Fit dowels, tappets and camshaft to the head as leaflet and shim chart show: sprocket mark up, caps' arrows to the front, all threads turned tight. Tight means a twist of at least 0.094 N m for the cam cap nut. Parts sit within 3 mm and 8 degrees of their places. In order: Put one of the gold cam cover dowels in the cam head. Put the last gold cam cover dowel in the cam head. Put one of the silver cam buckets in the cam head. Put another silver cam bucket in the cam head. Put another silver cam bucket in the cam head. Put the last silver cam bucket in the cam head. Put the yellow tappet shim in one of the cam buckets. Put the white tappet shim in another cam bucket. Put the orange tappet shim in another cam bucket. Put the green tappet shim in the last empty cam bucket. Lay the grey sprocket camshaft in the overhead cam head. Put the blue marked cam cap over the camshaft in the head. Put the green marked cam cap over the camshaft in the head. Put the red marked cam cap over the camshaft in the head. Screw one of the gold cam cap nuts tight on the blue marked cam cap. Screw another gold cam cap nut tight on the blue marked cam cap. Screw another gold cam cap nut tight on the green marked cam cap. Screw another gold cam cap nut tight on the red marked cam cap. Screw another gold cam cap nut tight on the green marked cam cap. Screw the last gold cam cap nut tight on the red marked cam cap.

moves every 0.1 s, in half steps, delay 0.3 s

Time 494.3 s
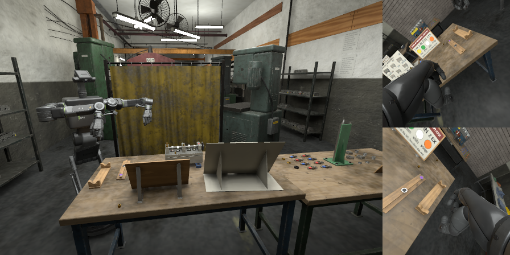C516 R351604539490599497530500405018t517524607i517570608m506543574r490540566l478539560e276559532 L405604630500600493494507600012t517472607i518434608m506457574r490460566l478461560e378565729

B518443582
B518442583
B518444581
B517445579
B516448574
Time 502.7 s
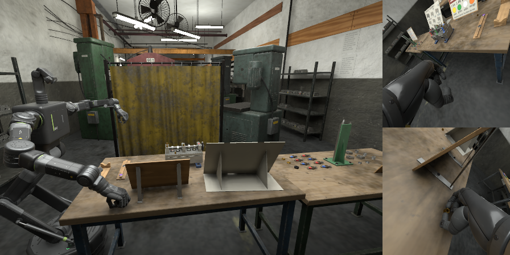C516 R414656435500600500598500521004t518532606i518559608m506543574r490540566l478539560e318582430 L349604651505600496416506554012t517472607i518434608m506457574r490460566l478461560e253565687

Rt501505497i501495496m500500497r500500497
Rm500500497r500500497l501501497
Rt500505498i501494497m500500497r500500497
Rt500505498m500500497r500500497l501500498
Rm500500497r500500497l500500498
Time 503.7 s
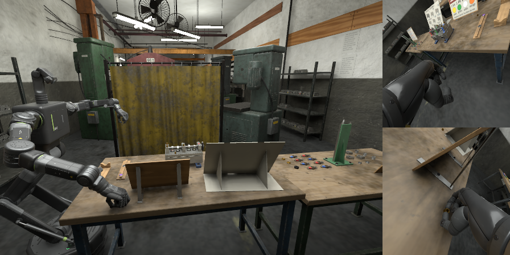C516 R414656435500600500598500521002t518534606i518558608m506543567r490540559l479540554e318582430 L349604651505600496416506554012t517472607i518434608m506457574r490460566l478461560e253565687

R498446499500498500500m500501498r499501498l500501498
R500422500e486462485
R499396502e486454482
R500374500r500502499l500501500e485454484
R498364499e490456487
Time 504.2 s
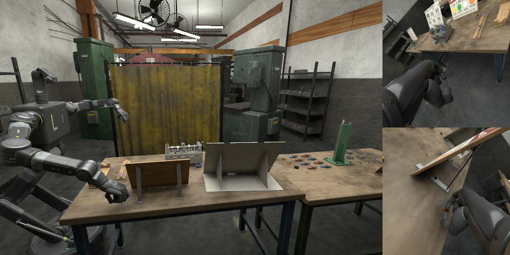C516 R414646435500600500598500522002t518534606i518558608m506544563r490542556l478541551e316577428 L349604651505600496416506554012t517472607i518434608m506457574r490460566l478461560e253565687

R500368500
R499380502
R499404502
R500436500
R500464500
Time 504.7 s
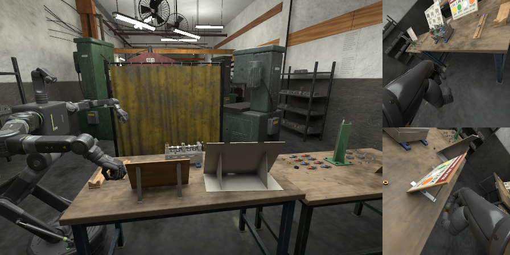C516 R414616435500600500598499522002t518534606i518558608m506544563r490543556l478542551e313568425 L349604651505600496416506554012t517472607i518434608m506457574r490460566l478461560e253565687

hold
hold
hold
hold
hold
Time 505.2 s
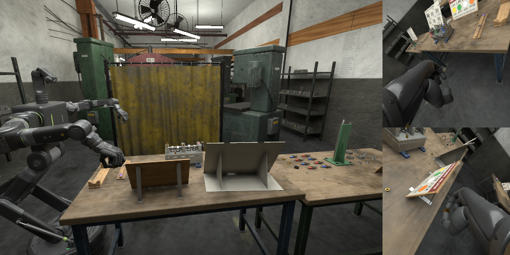C516 R414605435500600500598500522002t518534606i518558608m506544563r490543556l478542551e314564425 L349604651505600496416506554012t517472607i518434608m506457574r490460566l478461560e253565687

B498504496
B494510490
B489518482
B485525475
B482532467
B479538461
B476543456
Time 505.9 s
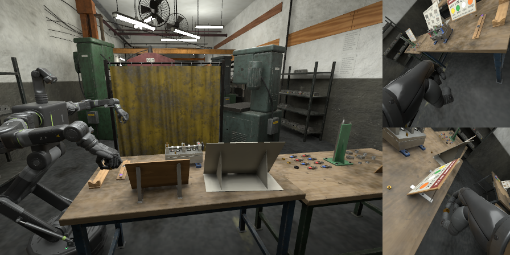C516 R406605433500600501598500518002t518534606i518558608m506544563r490543556l478542551e303564429 L350604652505600496418506557012t517472607i518434608m506457574r490460566l478461560e255564694

B473548451
B471553446
B469557443
B468559441
B468561439
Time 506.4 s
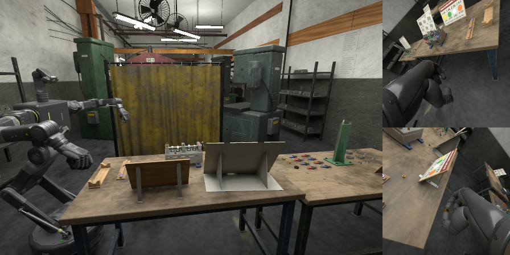C516 R375605433500600500600500504002t518534606i518558608m506544563r490543556l478542551e274564442 L350604657504600495427506568012t517472607i518434608m506457574r490460566l478461560e262565710

B467562437
B467562437
B467561439
B469558442
B470556443
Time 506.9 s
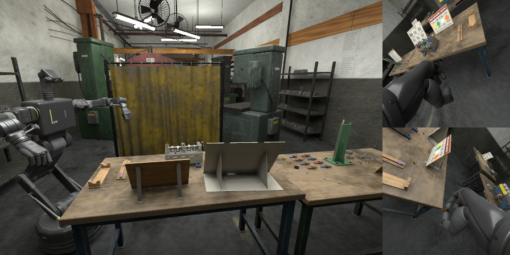C516 R320605442500600500598500479002t518534606i518558608m506544563r490543556l478542551e221564480 L353604666503600495446506584012t517472607i518434608m506457574r490460566l478461560e284565742

B472552447
L502500497 B474548452
B477541458
B480535464
B483529470
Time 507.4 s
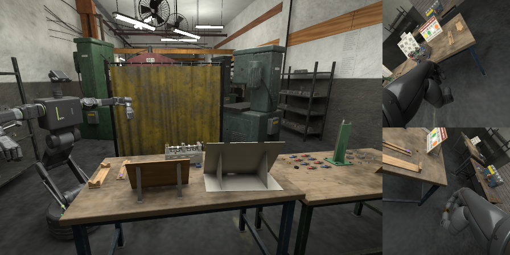C516 R277604461500600500591500458002t518534606i518558608m506544563r490543556l478542551e190564517 L357604673502600494466507594012t517472607i518434608m506457574r490460566l478461560e305565760

B487523477
B491515484
B495508492
B499503497
R499502494 B502503499
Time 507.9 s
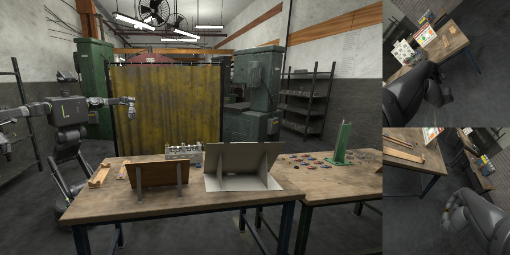C516 R256604475500600500585500448002t518534606i518558608m506544563r490543556l478542551e177564538 L360604676501600493477507597012t517472607i518434608m506457574r490460566l478461560e317565768

B505506499
B508509498
B511513497
B514517496
B516520496
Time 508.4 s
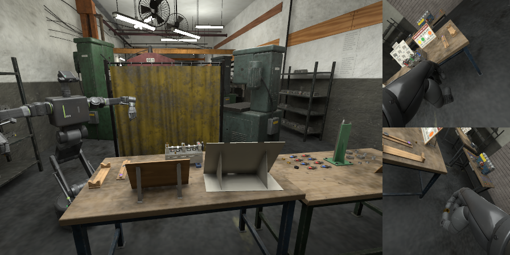C516 R256605476501600500585500447002t518534606i518558608m506544563r490543556l478542551e179564540 L362604675501600494478506597012t517472607i518434608m506457574r490460566l478461560e321565769

B519522495
B521525494
B523529493
B525531493
B528534492
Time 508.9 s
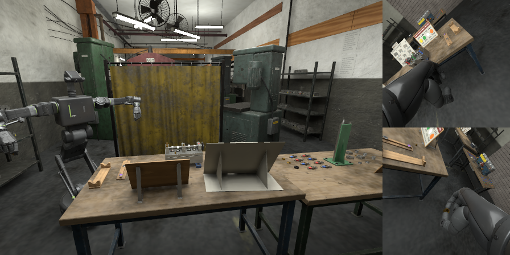C516 R266604479501600500584500445002t518534606i518558608m506544563r490543556l478542551e191564544 L376604676501600494480506598012t517472607i518434608m506457574r490460566l478461560e337565770

B531537492
B533539491
B534541491
B536544490
B539547489
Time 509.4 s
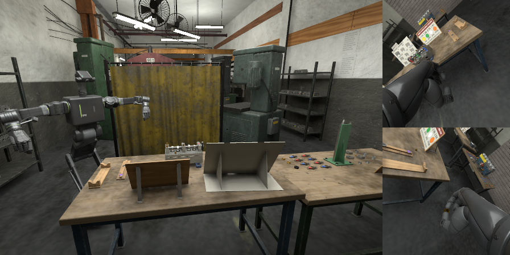C516 R284604483501600500582500443002t518534606i518558608m506544563r490543556l478542551e212564550 L399604677501600494483506598012t517472607i518434608m506457574r490460566l478461560e364565772

B540548488
B542550489
B542551489
B544553488
B545554487
